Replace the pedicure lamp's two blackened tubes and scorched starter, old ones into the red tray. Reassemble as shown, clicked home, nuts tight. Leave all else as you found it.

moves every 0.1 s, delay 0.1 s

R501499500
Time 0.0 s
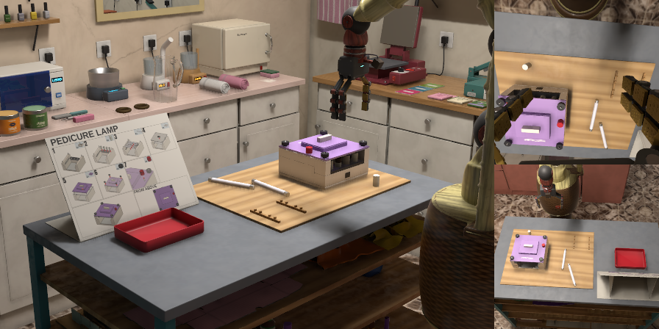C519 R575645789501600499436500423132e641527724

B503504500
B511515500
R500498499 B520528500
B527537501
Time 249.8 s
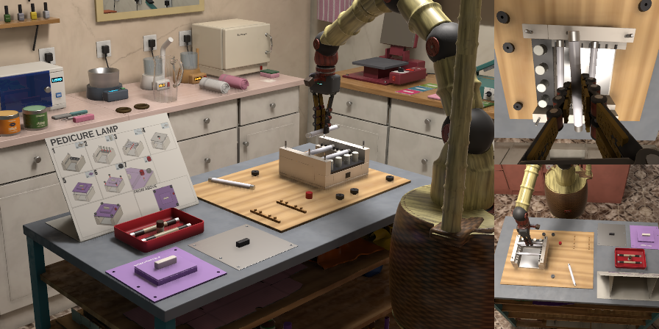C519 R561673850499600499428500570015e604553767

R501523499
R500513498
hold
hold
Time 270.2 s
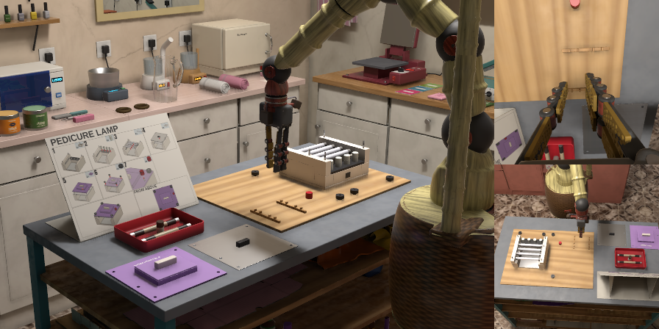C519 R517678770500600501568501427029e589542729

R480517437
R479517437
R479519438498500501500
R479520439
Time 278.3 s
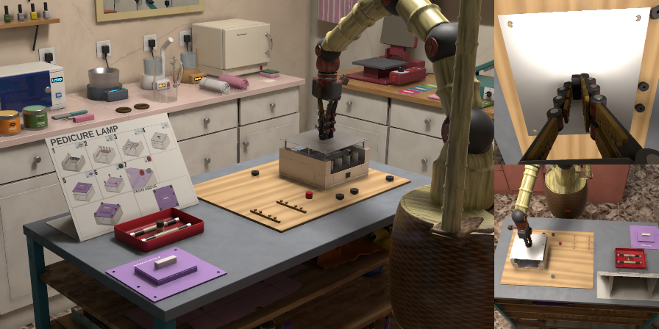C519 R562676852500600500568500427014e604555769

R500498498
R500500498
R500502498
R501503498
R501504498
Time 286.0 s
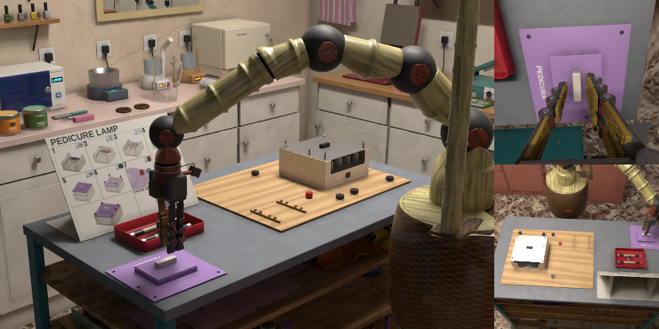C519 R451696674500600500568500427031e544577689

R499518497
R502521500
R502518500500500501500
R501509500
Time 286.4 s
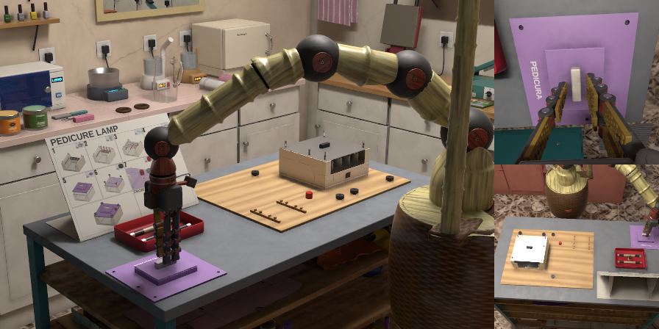C519 R449704672501600500568499427031e541584687

R502503500
hold
R502498500500500500469
hold
hold
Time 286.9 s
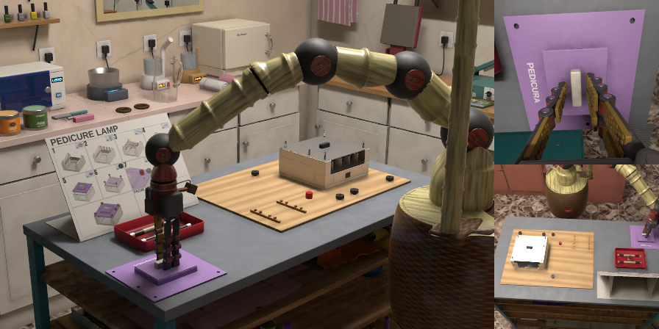C519 R449706672500600500568500426031e541584687

hold
hold
hold
hold
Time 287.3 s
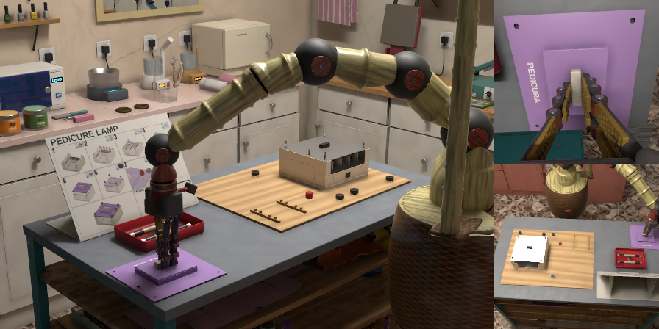C519 R449706672500600500568500426016e541584687

hold
hold
hold
hold
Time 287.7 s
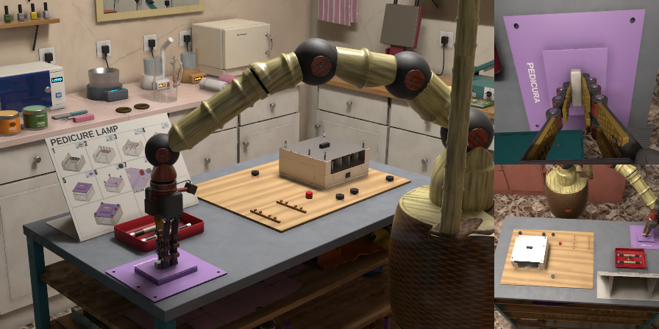C519 R449706672500600500568500427016e541584687

hold
R502497500
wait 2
R502484501
R504470503
R510457515
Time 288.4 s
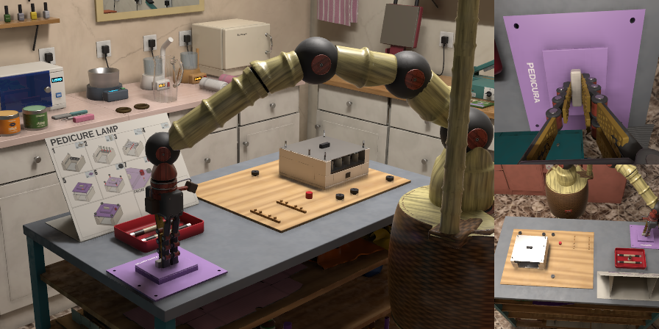C519 R449703672500600500568500427016e541583687

R521455529
R528458543
R533463551500500500500
R536469556
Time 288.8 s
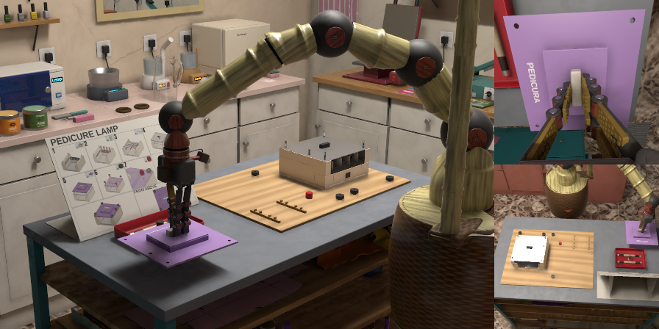C519 R457687685499600500568500427016e550569693

R537473557
R537476557
R538478557
R538479558501500499500
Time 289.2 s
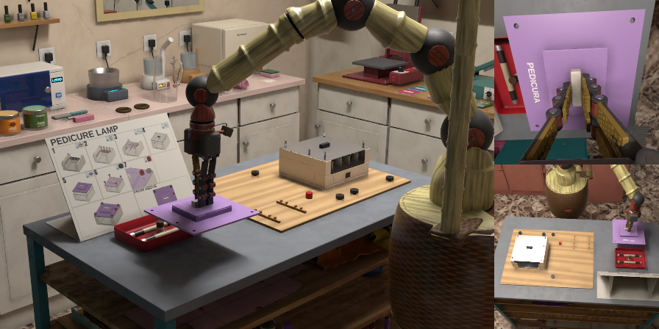C519 R471677708499600499568500427016e562555704

R539480559
R539481560
R539483560
R539484560
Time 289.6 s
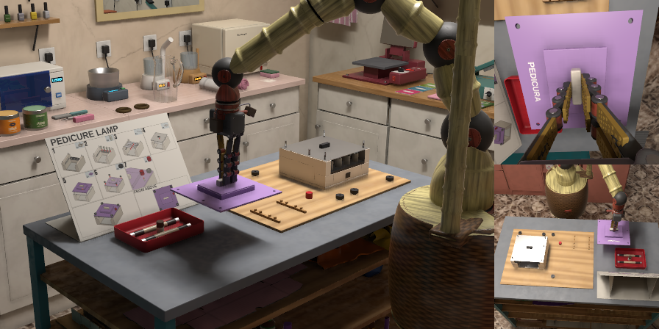C519 R486670731499600499568500427016e575546713

R539485559
R539485560
R539486560
R539487560
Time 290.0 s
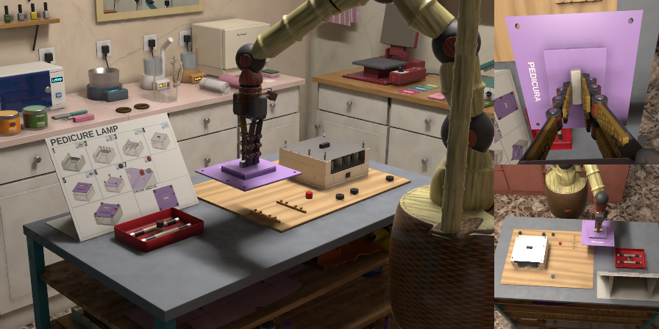C519 R501665755499600499568500427016e585541721

R539488560
R539489561
R540490561
R540491561
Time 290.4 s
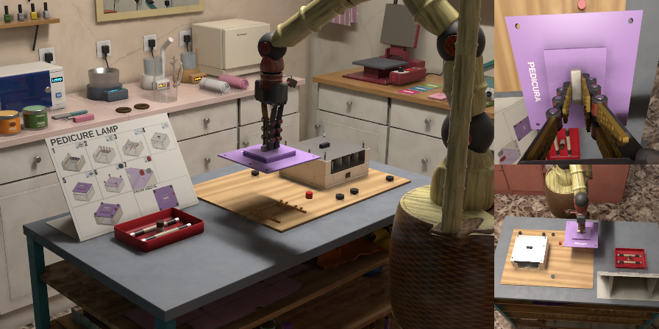C519 R519661782499600499568500427016e595539731

R540491561502500499500
R540492561
R540494561
R540496561
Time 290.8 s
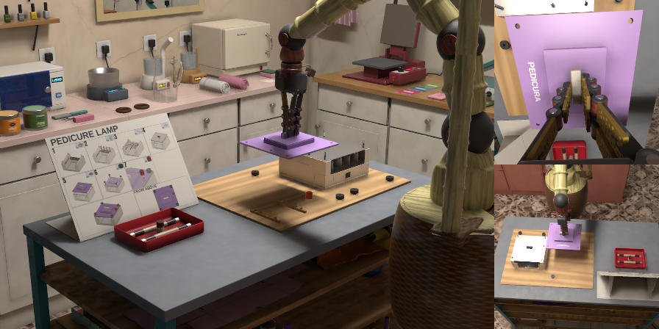C519 R532659803500600499568500427016e599539737

R540497561
R540499561
R540502560
R539507559
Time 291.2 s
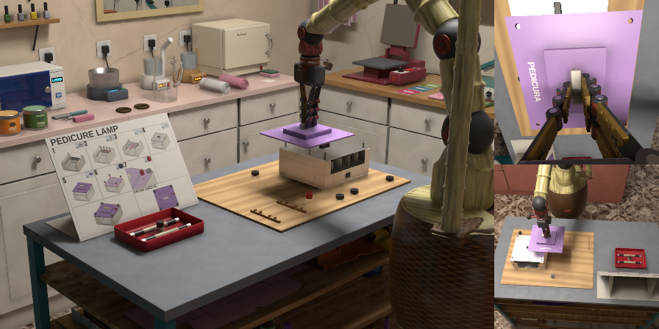C519 R547658828499600499568500427016e603542749

R537511557
R530518547
R522523533
R512523517
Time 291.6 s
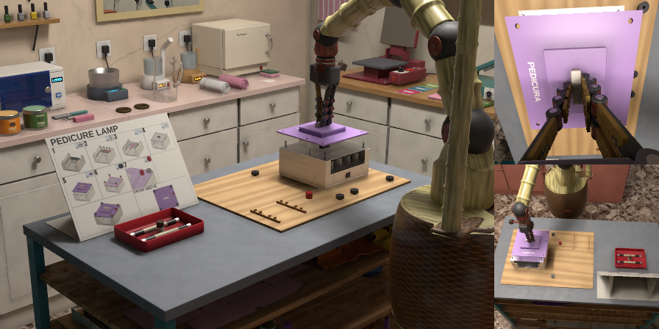C519 R560665849499600499568500427016e605549763

R505517505
R501508499
hold
hold
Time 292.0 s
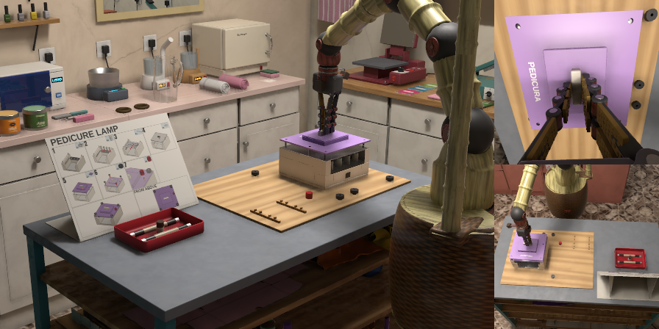C519 R562672852500600500568500427016e605553767

hold
hold
R500498499
R499498498
hold
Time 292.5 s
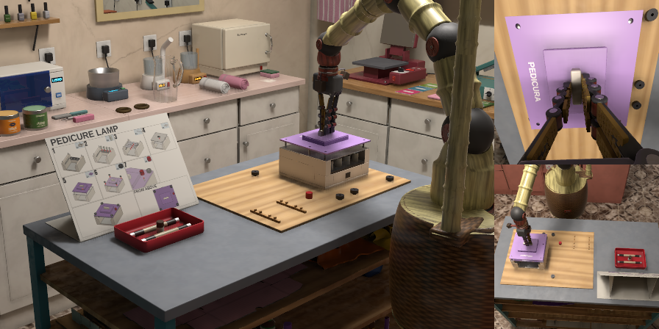C519 R562672852499600500568500427016e605553768

hold
hold
R500498498
R500501498
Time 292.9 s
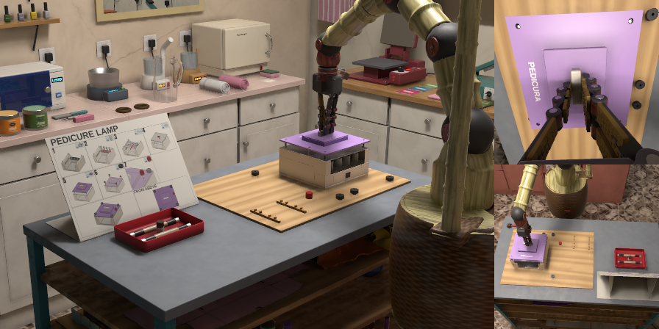C519 R562672852500600500568500427016e605553768

R500503498
R500504499
R500503499
R501503498
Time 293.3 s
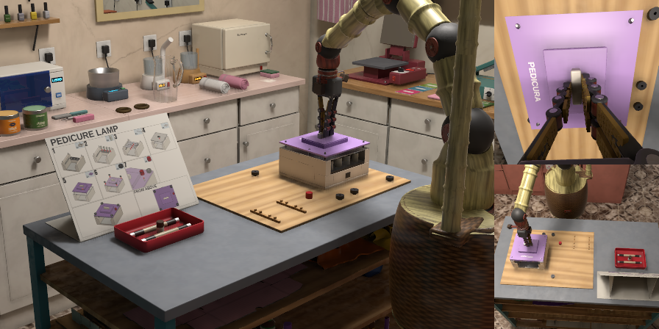C519 R562674852500600500568500427016e604554768

R501503498
R500504498
R500504499
R500504498
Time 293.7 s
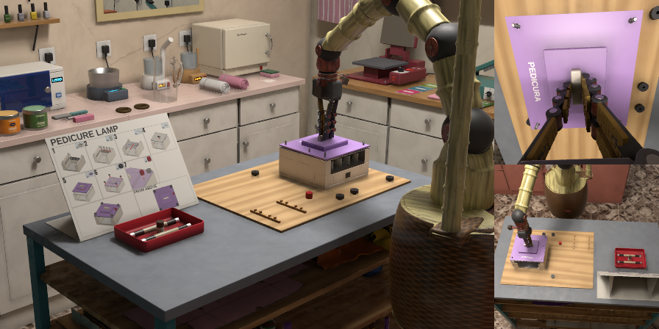C519 R562677852500600500568500427016e604555769

R500503498
R500504498
R500497498
hold
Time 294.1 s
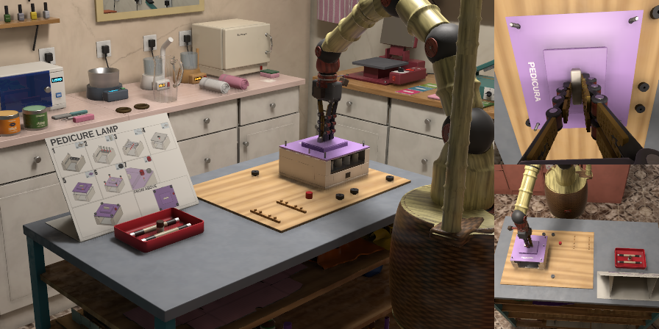C519 R562677852500600499568500427016e604556770

hold
hold
hold
hold
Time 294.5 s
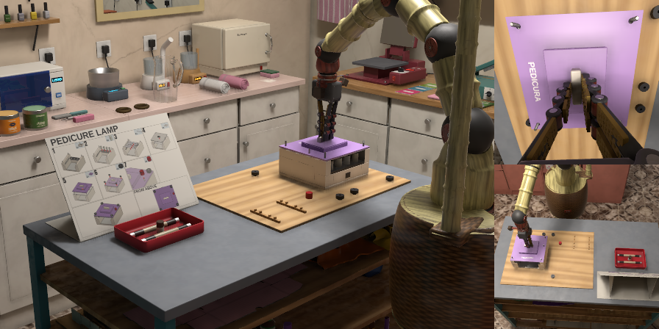C519 R562677852500600499568500427016e604556769

R501498499
R501499499
R500500499
R500500498
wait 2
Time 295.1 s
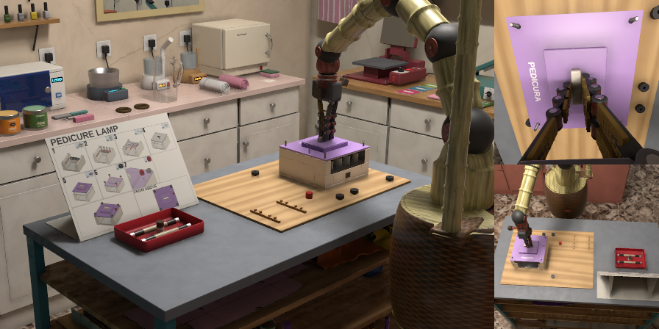C519 R562677852500600500568500427016e604556769

R500501499
R500501498
hold
R499500498
R499500499
R500500499501500500500
R501500500
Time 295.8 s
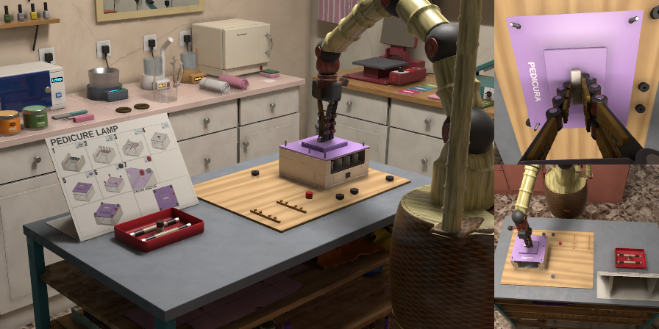C519 R562677852500600500568500427016e604556770

R501500499
R502500498
R503500498
R503500497
